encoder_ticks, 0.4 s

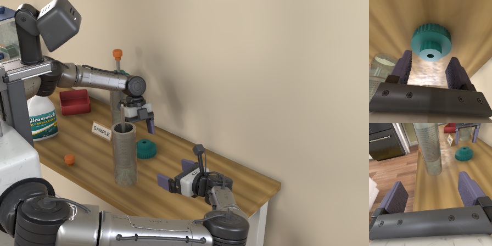R joints 75 32 -100 83 -3 44 -108, 540 -3 140, -15 98 -14, 99 15 -1, 94. L joints 90 36 -116 53 127 -68 89, 656 332 75, -4 -32 -95, 99 -12 0, 64. Torso joints 344. Base. Camera -242 -1008 1061, 55 67 -51, 78 -63 1
2906,2407,913,2994,2012,2551,818,94,3068,2459,723,2652,3493,1275,3064,64,344,0,0,2048

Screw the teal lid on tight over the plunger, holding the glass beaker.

2905,2407,913,2994,2012,2551,818,94,3037,2447,733,2624,3491,1286,3047,64,344,0,0,2048
